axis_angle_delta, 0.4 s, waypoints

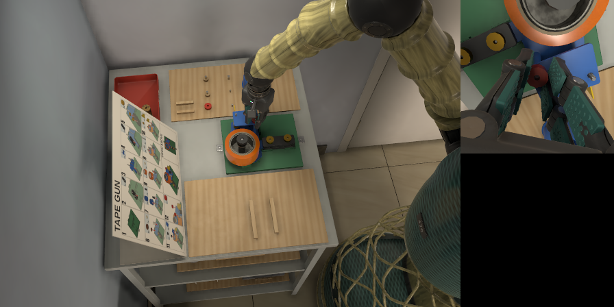R 564 -414 109, 1 0 -100, 80 -60 1, 21. Base. Camera 682 320 1286, -2 -46 -89, -100 7 -1

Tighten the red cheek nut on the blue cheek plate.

position: -0.2 -0.1 -0.1; rotation: 0.02 0.02 -1.00 20.6; gripper: 3.3
base: 0.0 0.0 0.0
